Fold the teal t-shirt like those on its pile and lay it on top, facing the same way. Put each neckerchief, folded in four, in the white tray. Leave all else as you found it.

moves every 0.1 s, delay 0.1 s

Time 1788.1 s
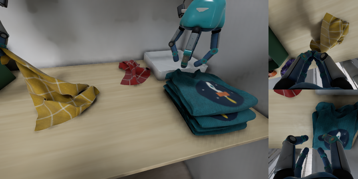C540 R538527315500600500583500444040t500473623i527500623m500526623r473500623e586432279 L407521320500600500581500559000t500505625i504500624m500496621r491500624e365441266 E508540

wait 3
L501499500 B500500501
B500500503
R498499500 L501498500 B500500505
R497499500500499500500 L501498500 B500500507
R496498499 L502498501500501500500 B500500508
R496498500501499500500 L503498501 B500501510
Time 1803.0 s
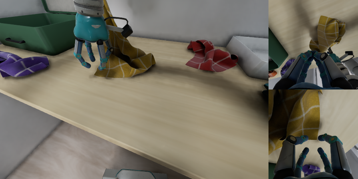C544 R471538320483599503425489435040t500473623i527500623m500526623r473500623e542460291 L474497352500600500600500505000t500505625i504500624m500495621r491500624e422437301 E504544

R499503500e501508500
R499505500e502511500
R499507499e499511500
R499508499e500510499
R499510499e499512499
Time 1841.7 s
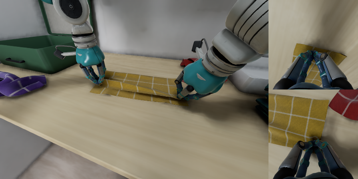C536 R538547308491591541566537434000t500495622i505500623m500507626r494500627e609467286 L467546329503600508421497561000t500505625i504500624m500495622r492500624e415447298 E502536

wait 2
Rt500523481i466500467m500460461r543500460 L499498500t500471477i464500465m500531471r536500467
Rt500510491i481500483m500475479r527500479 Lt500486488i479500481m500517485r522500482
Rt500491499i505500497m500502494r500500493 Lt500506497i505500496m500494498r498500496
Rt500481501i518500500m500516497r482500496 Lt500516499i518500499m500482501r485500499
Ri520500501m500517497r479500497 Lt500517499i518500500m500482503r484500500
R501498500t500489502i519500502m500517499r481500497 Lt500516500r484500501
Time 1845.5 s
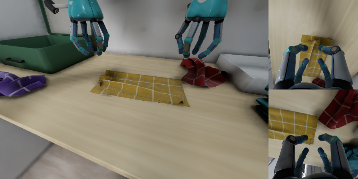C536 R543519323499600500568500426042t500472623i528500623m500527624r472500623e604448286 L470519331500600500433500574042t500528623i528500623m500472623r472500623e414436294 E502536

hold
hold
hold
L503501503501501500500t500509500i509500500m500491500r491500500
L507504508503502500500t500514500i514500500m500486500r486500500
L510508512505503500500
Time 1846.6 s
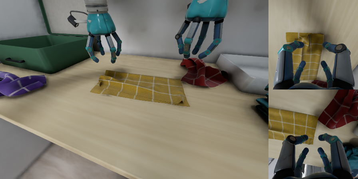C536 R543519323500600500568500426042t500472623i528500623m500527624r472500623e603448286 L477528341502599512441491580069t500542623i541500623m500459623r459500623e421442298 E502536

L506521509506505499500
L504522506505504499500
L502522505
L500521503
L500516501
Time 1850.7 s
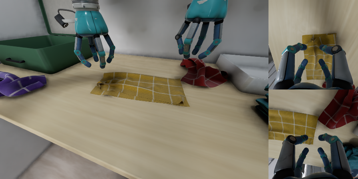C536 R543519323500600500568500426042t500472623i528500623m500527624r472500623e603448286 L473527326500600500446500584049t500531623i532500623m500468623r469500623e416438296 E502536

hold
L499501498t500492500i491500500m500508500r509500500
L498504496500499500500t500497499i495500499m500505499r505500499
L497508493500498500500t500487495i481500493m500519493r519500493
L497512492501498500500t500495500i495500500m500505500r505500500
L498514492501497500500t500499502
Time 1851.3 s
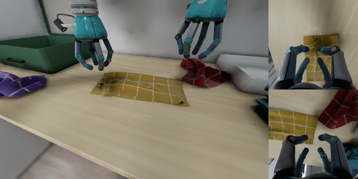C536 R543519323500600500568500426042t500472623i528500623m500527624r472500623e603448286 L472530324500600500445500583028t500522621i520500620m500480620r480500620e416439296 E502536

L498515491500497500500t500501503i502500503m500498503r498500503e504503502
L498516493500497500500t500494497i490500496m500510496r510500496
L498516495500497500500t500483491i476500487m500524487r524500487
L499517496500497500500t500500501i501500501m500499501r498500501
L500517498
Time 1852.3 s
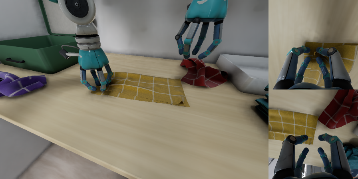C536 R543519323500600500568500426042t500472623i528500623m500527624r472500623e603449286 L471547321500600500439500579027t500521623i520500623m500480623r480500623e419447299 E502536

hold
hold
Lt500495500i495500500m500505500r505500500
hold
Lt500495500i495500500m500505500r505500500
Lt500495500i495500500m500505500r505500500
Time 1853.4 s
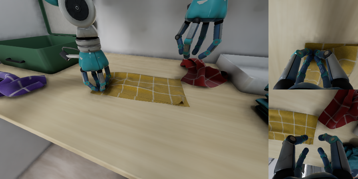C536 R543519323500600500568500426042t500472623i528500623m500527624r472500623e603449286 L471548321500600500439500580007t500510623i511500624m500489623r488500624e419448299 E502536

Lt500493499i494500499m500506499r508500498
Lt500492499i492500501m500507501r504500498
Lt500493499i491500501m500508501
Lt500492498i490500499m500509499
Lt500485491i477500488m500522487r520500489
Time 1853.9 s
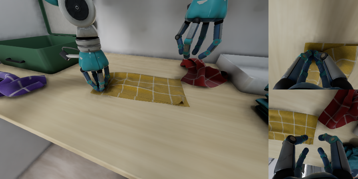C536 R543519323500600500568500426042t500472623i528500623m500527624r472500623e603449286 L471548321500600500439500580000t500506626i507500627m500493627r491500625e419448299 E502536

Lt500475481i460500471m500538471r534500475
Lt500468473i451500456m500546457r541500462
hold
Li452500456r538500463
hold
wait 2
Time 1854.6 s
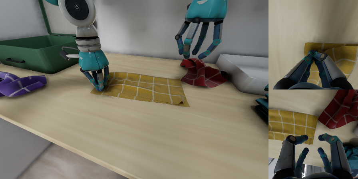C536 R543519323500600500568500426042t500472623i528500623m500527624r472500623e603449286 L471548320500600500439500580000t500504625i505500627m500495627r495500623e419448299 E502536

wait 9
L500498499
L499495498
L498492497
L497490496
L497489496
L497489497
L497491498
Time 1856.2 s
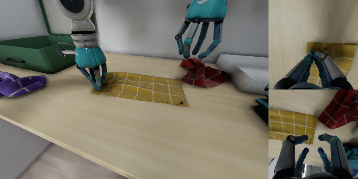C536 R543519323500600500568500426042t500472623i528500623m500527624r472500623e603449286 L470544319500600500439500580000t500504625i505500627m500495627r495500623e417445298 E502536

L498494498t500494496i490500493m500508493r508500497
L499496498t500495497i493500493m500506494r506500498
Lt500496497i493500493r506500497
Lt500494496i491500492m500509493r508500495
Lt500496497i494500495m500506496r505500497
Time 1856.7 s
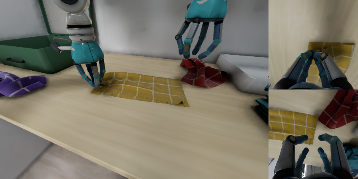C536 R543519323500600500568500426042t500472623i528500623m500527624r472500623e603449286 L469542319500600500439500580000t500506625i507500626m500493626r493500625e416443297 E502536

Lt500495497i492500496m500507496r507500497
Lt500494496i491500495m500508495r508500496
L501499500t500497497i494500496m500505496r505500497
L502501501t500506499i504500498m500495498r495500499
L504503502t500514499i513500498m500487499r487500499
L504504502t500515500i514500499m500486500r485500500
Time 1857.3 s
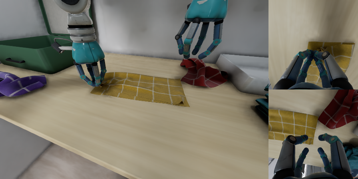C536 R543519323500600500568500426042t500472623i528500623m500527624r472500623e603449286 L469542319500600500439500580002t500508623i508500624m500492624r492500624e416443297 E502536

L503505502t500510500i511500500r489500500
L502507500m500494500
L501508499i502500500r498500500
L500507500
L500506500t500499500
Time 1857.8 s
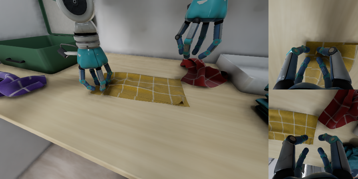C536 R543519323500600500568500426042t500472623i528500623m500527624r472500623e603449286 L471546320500600500439500580029t500522623i521500623m500479623r478500623e418447299 E502536

L500505499t500500501
Lt500497499i495500498m500505498r505500498
Lt500494497i490500496m500510496r511500496
Lt500493497i489500496m500511496r511500496
Lt500496499i494500498m500506498r506500498
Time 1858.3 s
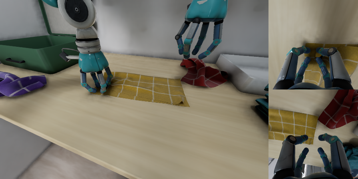C536 R543519323500600500568500426042t500472623i528500623m500527624r472500623e603449286 L471549320500600500439500580022t500519622i517500621m500483621r483500622e419448299 E502536

Lt500500501i499500500m500501500r501500500
Lt500498499i497500499m500503499r503500499
L499499498t500488494i485500492m500515492r515500491
L497499498t500480487i474500481m500526481r526500480
L497498498t500481487i475500479m500525479r526500479
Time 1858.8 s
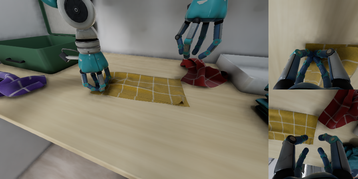C536 R543519323500600500568500426042t500472623i528500623m500527624r472500623e603449286 L470549320500600500439500580002t500509618i506500617m500493617r493500617e419448299 E502536

L497498498t500484489i478500482m500524481r524500481
L497499497
L498499498t500483488
L498498498t500483488i478500482m500525480r523500481
L498498498t500482487i478500481r523500481
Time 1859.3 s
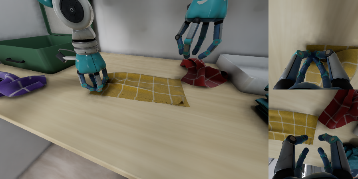C536 R543519323500600500568500426042t500472623i528500623m500527624r472500623e603449286 L469549319500600500439500579001t500508619i504500616m500493617r496500617e418448299 E502536

L497499497t500484488i477500481m500526480r523500481
L497499497
Lt500505505i506500506m500496505r495500506
Li505500506m500496505
Lt500502504i504500505m500498504r497500505
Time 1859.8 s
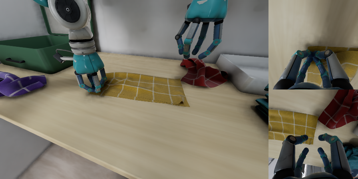C536 R543519323500600500568500426042t500472623i528500623m500527624r472500623e603449286 L468549318500600500439500580005t500510621i506500620m500491621r494500620e416447298 E502536

Lt500497501i499500502m500502501r502500502
Lt500495500i496500500m500504500r504500500
Lt500494500i495500500m500505500r505500500
Lt500494500i494500501m500506500r507500502
Lt500494499i493500502m500507501r507500501
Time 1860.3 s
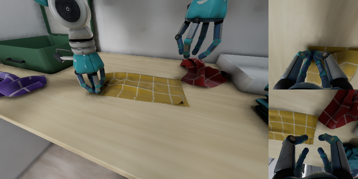C536 R543519323500600500568500426042t500472623i528500623m500527624r472500623e603449286 L468548318500600500439500580001t500507624i507500624m500492624r494500624e416447298 E502536

Lt500491498i491500499m500509500r508500499
Lt500490495i486500495m500516495r512500495
Lt500478486i470500481m500529479r531500481
Lt500469476i456500464m500542463r545500463
Lt500467473i452500457m500545457r548500456
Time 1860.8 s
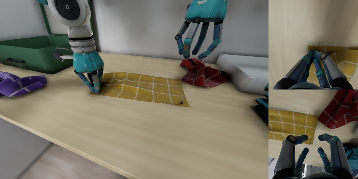C536 R543519323500600500568500426042t500472623i528500623m500527624r472500623e603449286 L468548318500600500439500579000t500506625i505500627m500494627r496500627e416447298 E502536

Li453500457
L500499500
hold
hold
hold
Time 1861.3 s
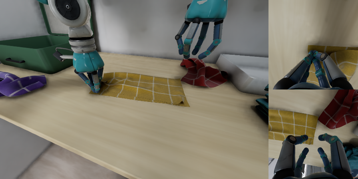C536 R543519323500600500568500426042t500472623i528500623m500527624r472500623e603449286 L468548318500600500439500579000t500506625i504500627m500494627r496500627e416447298 E502536

hold
L500499499
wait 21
L500497499
L499495499
L499493499
L499491498
L499490498
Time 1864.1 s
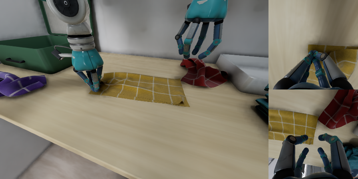C536 R543519323500600500568500426042t500472623i528500623m500527624r472500623e603449286 L468546318500600500439500580000t500506625i504500627m500494627r496500627e416446298 E502536

L499490499
L499492499
L499494499
hold
Lt500498498i499500496m500503496r501500496
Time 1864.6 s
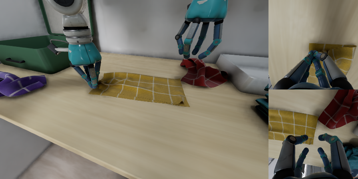C536 R543519323500600500568500426042t500472623i528500623m500527624r472500623e603449286 L467542318500600500439500580000t500506625i504500627m500494627r496500627e414443297 E502536

Lm500502496
Lt500498498i499500496r501500496
Lt500495496i495500495m500507495r506500495
Lt500494496i492500495m500509495r508500495
Lt500493496i491500495m500509495r509500495
R500500501500501500500 L502497499t500494497i493500496m500508496r507500496
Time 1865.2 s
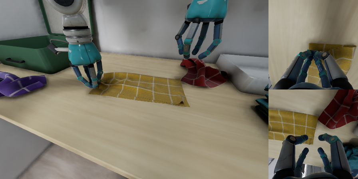C536 R543519323500600500568500426042t500472623i528500623m500527624r472500623e603449286 L467542318500600500439500580001t500507624i507500625m500492625r493500625e414443297 E502536

R501503507500503500500 L506492498t500500498i499500497m500502497r501500497
R503507515500505500500 L511485497t500508499i508500499m500493499r492500499
R504511522500507500500 L516480496500501500500t500511499i511500499m500490499r489500499
R503512521500507500500 L517480496500502500500i510500500m500491500r490500500
R502506511 L510488497m500494500e497505501
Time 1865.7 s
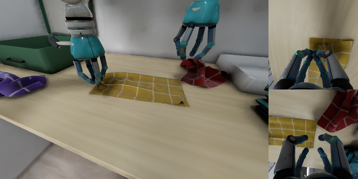C536 R544523330500600499562499422042t500472623i528500623m500527624r472500623e601452288 L471537317500600500440500580012t500514623i512500623m500488623r488500623e416440296 E502536

Lt500501500i503500500r497500500e488517503
Li501500500m500499500r499500500e485521503
R500499500 L500499499t500503500i504500500m500496500r496500500e486520502
R501503504501503500500 L510495497500501500500t500510500i510500500m500489500r489500500e499513503
R501507509500507500500 L522490495m500490500r491500500
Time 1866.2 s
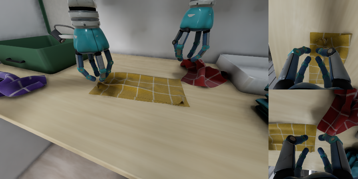C536 R545525333500600499559499420042t500472623i528500623m500527624r472500623e600453289 L474534316500600500441500581023t500519623i518500623m500482623r482500623e412447298 E502536

R501507509500506500500 L531490492500502499500m500493500
R500506504 L534494491r497500500
R499504501 L535496491500501498500
R499503501 L536497491500501498500
R499502501 L536498491500501499500
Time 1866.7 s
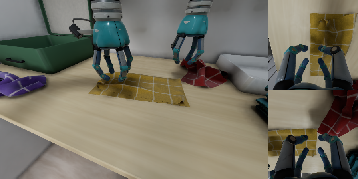C536 R545529336500600500554500416042t500472623i528500623m500527624r472500623e598456290 L490531312502600500443501582042t500528623i527500623m500472623r473500623e424448300 E502536

R499502500 L537497490500502499500
R500502499 L538497490501502498500
R500502499 L538498491501501498500
R500503500 L537498492500501498500
R500504500 L536499493
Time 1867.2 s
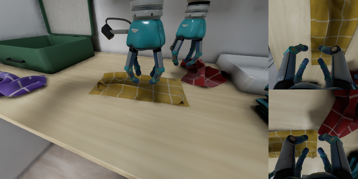C536 R545531337500600500554500416042t500472623i528500623m500527624r472500623e597457291 L511530307504600500445502584042t500528623i528500623m500472623r472500623e441451300 E502536

R499505499 L535503494500501499500
R499507498 L535506494
R500508497 L532509495501500499500
R500507497 L528511497501500498500
R500506497 L522510498
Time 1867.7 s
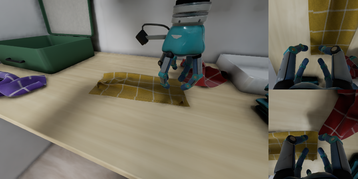C536 R545535337500600500554500416042t500472623i528500623m500527624r472500623e597459291 L530533304506600500446503584042t500528623i528500623m500472623r472500623e458456297 E502536

R499504498 L516507499
R499502498 L509503499
R500500499 L503500499
hold
hold
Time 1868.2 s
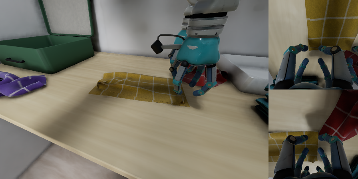C536 R544537336500600500554500416042t500472623i528500623m500527624r472500623e597461291 L537537304507600500446504584042t500528623i528500623m500472623r472500623e465461294 E502536

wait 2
Le496509502
L500499499e494516503
R499500499 L501501499e498514501
R499503499 L502504499e501513500
R499507500 L503507499500500501500
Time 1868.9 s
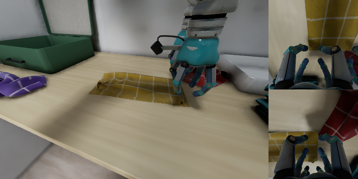C536 R544538336500600500554500416042t500472623i528500623m500527624r472500623e597461291 L538538304507600500446504584042t500528623i528500623m500472623r472500623e464466295 E502536

R499510500 L503510499
R499511500 L503511500500500501500
R499513499 L502513499
R500513499 L501513499e502515498
R499511499 L500512499e500517499
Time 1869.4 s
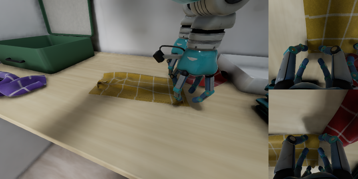C536 R544544336500600500554500416042t500472623i528500623m500527624r472500623e595464292 L539544304506600500446503584042t500528623i528500623m500472623r472500623e467471294 E502536

R499509499 L500509499e501512499
R500506499 L500506499
R501502500 L500502499
hold
hold
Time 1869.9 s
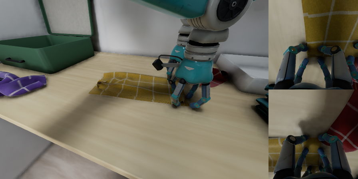C536 R544548336500600500554500416041t500472623i528500623m500527623r472500623e595467292 L539548304506600500446503584042t500528623i527500623m500472623r472500623e467476293 E502536

R500499499t500503500i497500500m500497500r502500500 L500500500t500498501i499500501m500503500r503500500
R499499499t500505500i495500500m500494500r505500500 Lt500496501i496500501m500505500r505500500
Rt500505500i495500500 L499500500t500495500m500505500r505500500
R499499499t500505500i494500500m500494500r505500500 L499501501t500494500i495500500m500505500r506500500
Rt500505500i494500500m500494500r505500500 L499501501t500494500i495500500m500505500r506500500
Rt500505500i494500500m500494500r505500500 Lt500495500i495500500m500505500r506500500
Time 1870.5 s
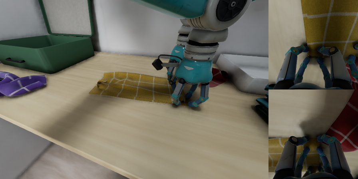C536 R543548336500600500554500416031t500478623i523500623m500522623r477500623e594467292 L539548304506600500446503584032t500523623i523500623m500477623r477500623e467476293 E502536

R499499499t500505500i494500500m500494500r505500500 L499501500t500494500i495500500m500505500r506500500
Rt500505500i494500500m500494500r505500500 Lt500494500i495500500m500505500r506500500
Rt500505500i494500499m500493499r505500500 Lt500494500i495500500m500506500r506500500
R499500499t500505500i493500499m500493499r505500500 L499501499t500494500i495500500m500506500r507500499
Rt500505500i494500500m500493499r505500500 L499501499t500499500i495500500m500506500r507500499
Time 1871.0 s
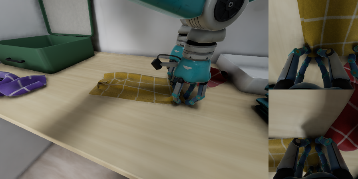C536 R543548336500600500554500416016t500486623i515500624m500515624r484500623e594467292 L539548305506600500446503584018t500516624i517500623m500484624r484500624e467476293 E502536

Rt500505500i495500500m500494500r505500500 L499501500t500501499i494500500m500506499r508500499
Rt500505500i494500500m500494500r506500500 Li494500500m500507499r508500499
Rt500505500i494500500m500493500r506500500 Li494500499m500507499r507500499
R500500500t500505500i493500500m500493500r506500500 Li499500499r508500501
Rt500506500i491500501m500491501r506500500 Lm500507499r508500501
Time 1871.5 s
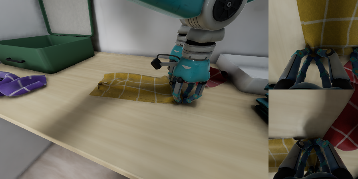C536 R543548336500600500554500416002t500493624i509500625m500508624r491500624e594467293 L538548305506600500446503584012t500516623i512500624m500490624r492500624e466476294 E502536

Rt500507499i490500499m500491499r509500501 Lm500508501r508500500
Rt500508498r510500500 Lm500508501r503500498
Rt500511494i484500493m500485493r516500493 Li498500499m500510498r505500497
Rt500522485i466500479m500467479r531500478 Lt500488494i483500490m500521484r524500486
Rt500531475i453500462m500454462r543500461 Lt500479487i470500478m500533468r539500471
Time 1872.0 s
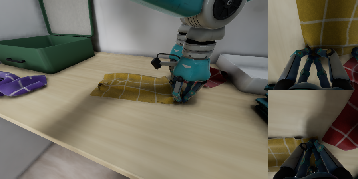C536 R543547336500600500554500416000t500494626i507500628m500506627r493500628e594467293 L539547306506600500446503584008t500516623i512500623m500494628r493500627e466475294 E502536

Rt500533473i450500455m500452456r546500456 Lt500474481i463500467m500539455r547500457
Ri451500455m500453456 Lt500476482i465500470m500539458r545500457
Rm500453456 Lt500477483i466500471m500538459
R500501500m500453456 L498501499m500538461
R499498500m500453456 L497498499
R497495501m500453456 L496494499i467500472
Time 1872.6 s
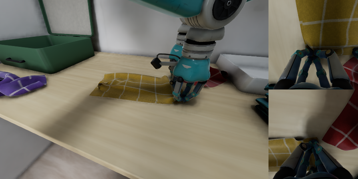C536 R543547336500600500554500416000t500496625i506500628m500504627r494500627e594467293 L538547306506600500447503584003t500512621i509500621m500495625r496500627e466475294 E502536

R496490500m500453456 L496490499
R495487500m500453456 L495487500m500538460
R495486500m500453456 L495486500
R495487500m500453456 L495487500
R495488500t500501498i496500497m500497498r503500496 L495489500
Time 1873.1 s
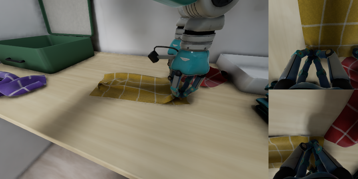C536 R540543337500600500554500416000t500496625i506500628m500504627r494500627e593464293 L536543306506600500447503584003t500511621i509500621m500495625r496500627e463472295 E502536

R496491500t500500498i498500496m500500496r502500496 L497491499
R497493500i498500495 L498493500
Rt500505497i492500493m500494493r509500494 L499495500
Ri491500494m500493494
R500498499t500506497m500492495
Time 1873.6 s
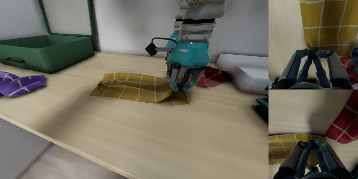C536 R539539337500600500554500416000t500494624i508500626m500506625r492500625e592463293 L534539306506600500446503584003t500511621i509500621m500495625r496500627e461470296 E502536

Rt500505497i491500495r509500495
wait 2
R501499499t500503498i493500496m500494496r507500496 L501500498
R502499499t500496499i500500498m500502498r499500498 L503502498
R503499498t500488500i510500499m500511499r490500499 L505504498
R504498498t500485500i513500499m500514499r487500499 L507506497
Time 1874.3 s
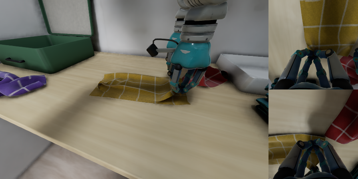C536 R539539337500600500554500416001t500493622i509500624m500507623r491500624e592462293 L535540306506600500446503584003t500511621i509500621m500495625r496500627e462470296 E502536

R505498498t500489500 L507507496
R505499498t500497500i504500500m500504501r496500500 L506508497
R505499498t500493500i508500500m500509501r492500500 L504509498
R504499499t500489500i511500500m500511500r489500500 L503508498
R503499499t500490500 L502506499
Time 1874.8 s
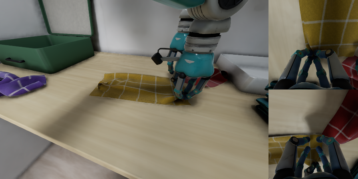C536 R542539336500600500554500416031t500478623i522500624m500522623r478500623e595462292 L538545304506600500446503584003t500511621i509500621m500495625r496500627e465473294 E502536

R503498499r494500500 L502504498
Rm500503500
Ri500500499 L500499499
hold
Rt500501500
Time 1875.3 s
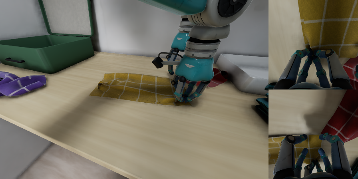C536 R543539336500600500554500416047t500470623i530500623m500530623r470500624e596462292 L539547304506600500446503584003t500511621i509500621m500495625r496500627e466475293 E502536

hold
Lt500479485i469500474m500536463r542500461
L500498499t500489493i482500487m500521481r525500479
L500496499t500499500i498500499m500500494r504500492
L500495499t500515503i517500503m500480499r477500499
L500494499t500521502i525500503m500473499r471500498
L500493499t500520501i524500502m500474500r471500497
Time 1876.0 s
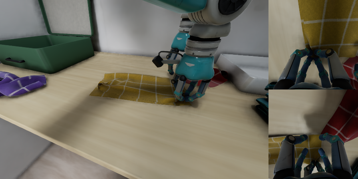C536 R543539336500600500554500416046t500471623i529500623m500530623r470500624e595462292 L539546304506600500446503584011t500515622i512500621m500490622r493500624e466474293 E502536

L499493500t500508500i512500500m500487500r486500498
L499493500t500501500i503500500m500496501r496500500
L499493500t500498500i499500500m500501501
L498493500i498500500
L498494501
